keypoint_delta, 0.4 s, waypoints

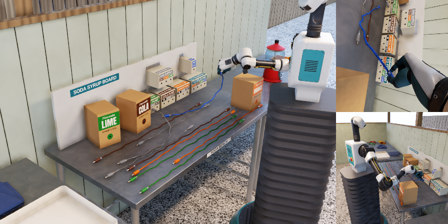R 358 852 2316, -16 74 65, -97 -1 -23, 3, tips 14 34 124, 15 60 126, 6 45 63, -11 43 55, -22 42 51. Base. Camera 1053, 0 44 90, 100 -1 0

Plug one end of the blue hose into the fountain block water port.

R500499499495501499504501501t500514495i502485495m500500500r500500500l501499500 B468433541
